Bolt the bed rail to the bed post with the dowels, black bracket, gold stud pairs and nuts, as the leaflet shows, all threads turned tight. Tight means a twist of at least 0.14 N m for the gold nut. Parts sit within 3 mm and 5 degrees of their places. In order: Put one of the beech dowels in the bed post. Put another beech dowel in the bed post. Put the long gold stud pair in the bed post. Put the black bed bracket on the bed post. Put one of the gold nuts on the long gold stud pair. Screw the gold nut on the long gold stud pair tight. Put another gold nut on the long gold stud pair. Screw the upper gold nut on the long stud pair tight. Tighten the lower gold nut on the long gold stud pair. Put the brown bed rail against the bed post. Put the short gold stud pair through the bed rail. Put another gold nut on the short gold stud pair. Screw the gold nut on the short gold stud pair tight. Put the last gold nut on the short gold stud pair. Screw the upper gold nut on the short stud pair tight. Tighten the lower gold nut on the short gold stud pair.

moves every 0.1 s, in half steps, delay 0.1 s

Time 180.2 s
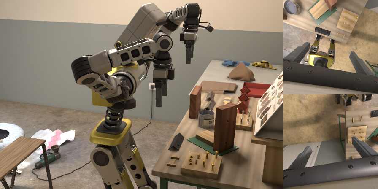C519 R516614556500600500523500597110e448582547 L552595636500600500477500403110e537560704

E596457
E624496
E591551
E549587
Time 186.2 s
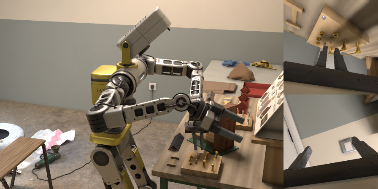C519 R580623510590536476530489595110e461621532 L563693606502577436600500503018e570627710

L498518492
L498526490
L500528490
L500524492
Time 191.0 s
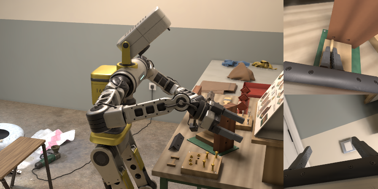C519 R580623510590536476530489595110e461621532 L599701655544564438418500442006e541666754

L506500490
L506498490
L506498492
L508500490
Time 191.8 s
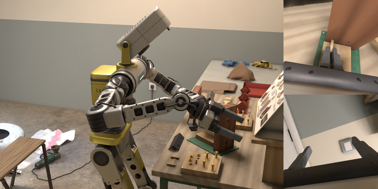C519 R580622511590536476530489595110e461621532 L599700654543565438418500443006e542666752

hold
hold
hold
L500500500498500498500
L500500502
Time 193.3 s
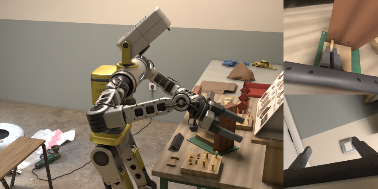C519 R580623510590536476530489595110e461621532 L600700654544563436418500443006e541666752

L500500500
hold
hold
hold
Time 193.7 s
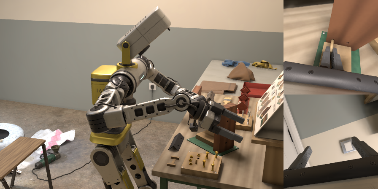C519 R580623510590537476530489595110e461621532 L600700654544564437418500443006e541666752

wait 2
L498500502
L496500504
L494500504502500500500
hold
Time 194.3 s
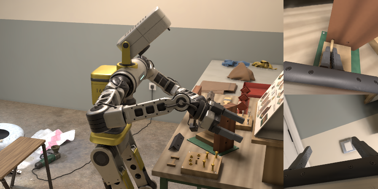C519 R580623510590536476530489595110e461621532 L599700654544563436418500443006e541666753

hold
hold
L500500498
L500500496
L504500492
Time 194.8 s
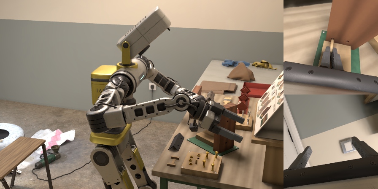C519 R580623510590536476530489595110e461621532 L599700654544564437418500443006e541666753

L506500492500500502500
L506500492
L500500500
hold
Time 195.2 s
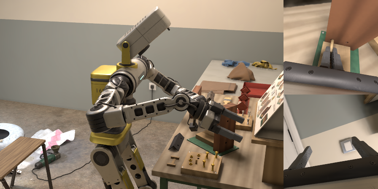C519 R580622511590536476530489595110e461621532 L599700653543565437418499443006e542666752

hold
hold
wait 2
L500500502
L498500504
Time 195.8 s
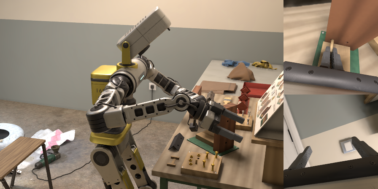C519 R580623510590536476530489595110e461621532 L599700653543564437418499443006e542666752

L498500506
hold
L500500502
hold
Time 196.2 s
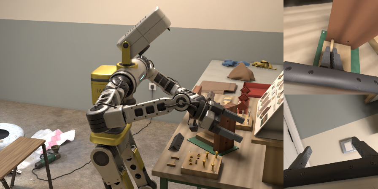C519 R580623510590536476530489595110e461621532 L599700654544564437418499443006e541666753

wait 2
L502500498502500498500
L504498496
L504498494
L506500494
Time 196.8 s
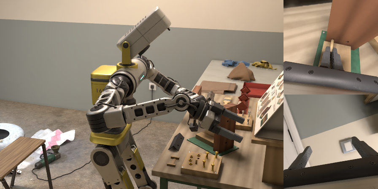C519 R580623510590536476530489595110e461621532 L599700654544564437418501443006e541666752

L506500492
L508500490
L506500490
L506500490
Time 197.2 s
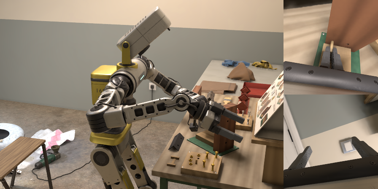C519 R580623510590536476530489595110e461621532 L601700652544565438418501443006e543666750

L506500492
L506500492
L506500492
L506500492
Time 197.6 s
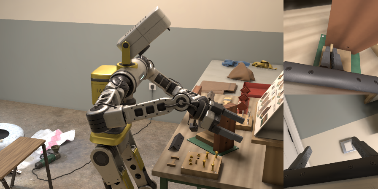C519 R580623510590536476530489595110e461621532 L602700650544564438418501443006e544667748

L504500494
hold
hold
L502500498498498500510
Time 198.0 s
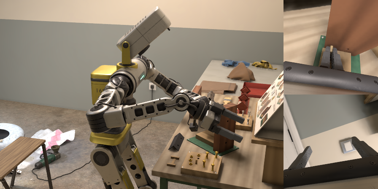C519 R580623510590536476530489595110e461621532 L602700650544565438418501443006e544667747

L502500498498498500509
L502500498500500500500
L500500500
L498500502
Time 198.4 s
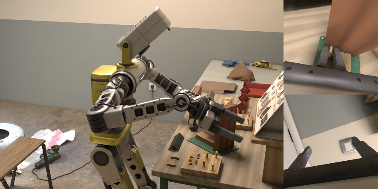C519 R580623510590536476530489595110e461621532 L603700649544564437418500442015e544667747

L492496510
L489490518
L485488523
L485490521
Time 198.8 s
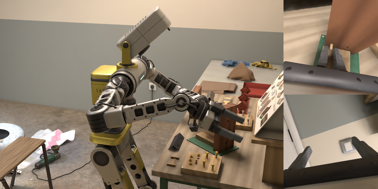C519 R580623510590536476530489595110e461621532 L601699652545564437418500442015e543667749

L491494514
hold
hold
hold
L477492487500500500504
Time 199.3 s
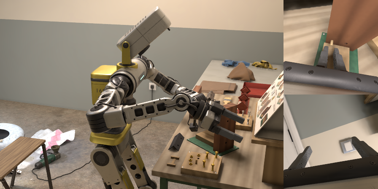C519 R580623510590536476530489595110e461621532 L599698654544564437418500442015e542665753

L451480474502500500500
L424468457504502502500
L406460446
L399456436504502504500
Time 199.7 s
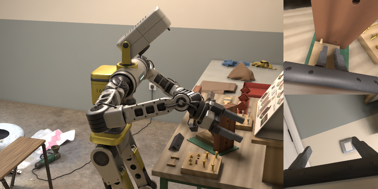C519 R580623510590536476530489595110e461621532 L590694649544565438418501443019e541668750

L401456430506502504500
L407458422506502504500
L410462416506502506500
L420468409508504506500e521506371
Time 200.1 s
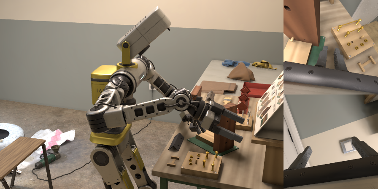C519 R580623510590537476530489595110e461621532 L569684634541568440417501444019e544674734

L430476403508504506500e514496367
L450496394508504506500e503492374
L471518391508504506500
L500544402506504506500
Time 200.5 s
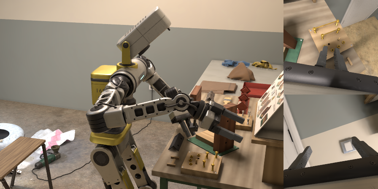C519 R580623510590537476530489595110e461621532 L554680613537573443416500446019e547675706

L523560419504504504500
L526556449502502502500
L517540473
L508522492
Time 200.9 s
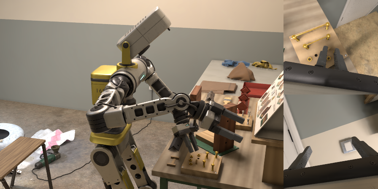C519 R580623510590537476530489595110e461621532 L557690595534577446415500447019e544673693

hold
L502502502
hold
L502502500
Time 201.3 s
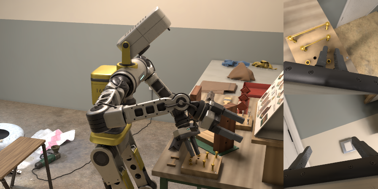C519 R580623510590536476530489595110e461621532 L557693594534577445415500448019e544674693

L504508498
L506516494
L508524492
L508528490
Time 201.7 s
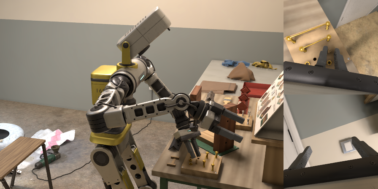C519 R580623510590536476530489595110e461621532 L558695593534577445415500448019e544674693

L506522494
L502512496
L502506498
hold
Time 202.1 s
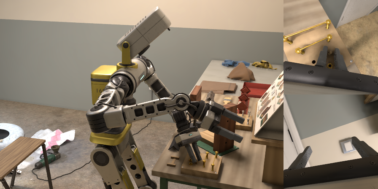C519 R580623510590536476530489595110e461621532 L559699592534577445415500447019e543675692

L500500500
L498500500500500500481
hold
L500500500
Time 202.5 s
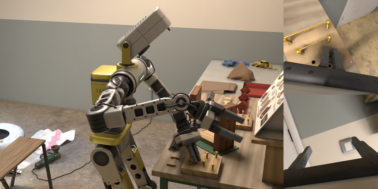C519 R580623510590536476530489595110e461621532 L559699592534577445415500447007e542675692

hold
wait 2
L500484502
L496466506502504496500
L487442525507520484500
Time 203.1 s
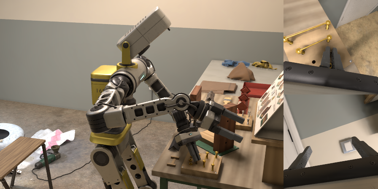C519 R580623510590536476530489595110e461621532 L559697592534577445415500448006e543675692

L480424545515536473500e547464528
L479424565520550461500e560452544
L485432577526560451500
L493444582528566447500
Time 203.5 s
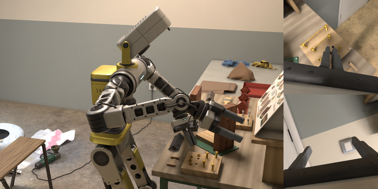C519 R580623510590536476530489595110e461621532 L555682603536575444407526476006e551668697

L504454584530566447500
L512464584532566447500
L519470581532566445500
L527476579530564445500
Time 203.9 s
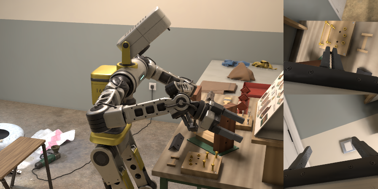C519 R580623510590536476530489595110e461621532 L556672621538573442426561528006e562654714

L533480577530564445500
L539484572532562445500
L543488570532562445500
L549492570532562443500
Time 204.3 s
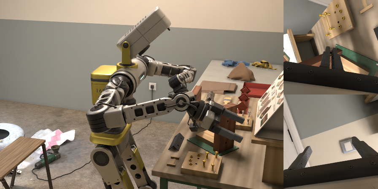C519 R580623510590536476530489595110e461621532 L564669637540570441477570567006e565640735

L553494570532560443500
L555498568534560443500
L559500564534560443500
L570504553534558443500
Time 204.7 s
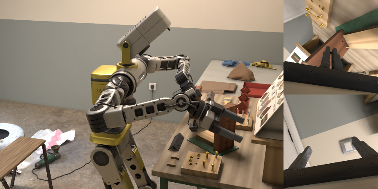C519 R580623510590536476530489595110e461621532 L575668652542567439538548579006e558628755

L580508541534556443500
L585512518530548449500
L584512496522538459500
L561508481513524475500
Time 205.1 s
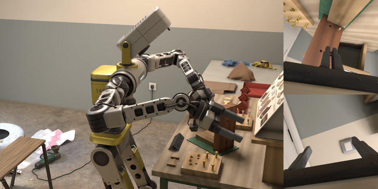C519 R580623510590536476530489595110e461621532 L592670658544565438577509563006e552622763

L535504479506510490500
L513500485
hold
hold
